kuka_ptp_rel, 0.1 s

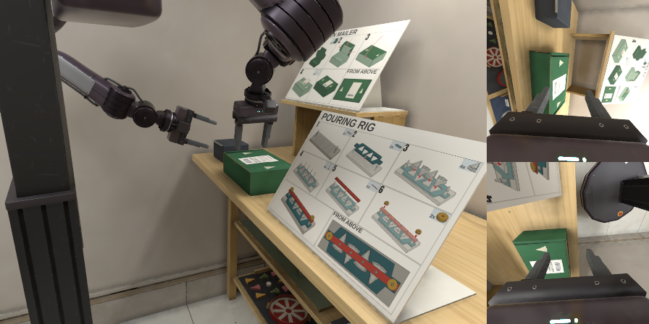R joints 38 32 -66 101 -72 -37 56, 385 -35 165, 7 25 -97, -99 15 -3, 70. L joints -43 25 -27 110 27 7 -79, 347 162 160, 93 -14 -34, 34 -5 94, 70. Torso joints 933. Base. Camera -75 -734 357, 51 81 -28, 85 -52 3

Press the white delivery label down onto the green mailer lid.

END
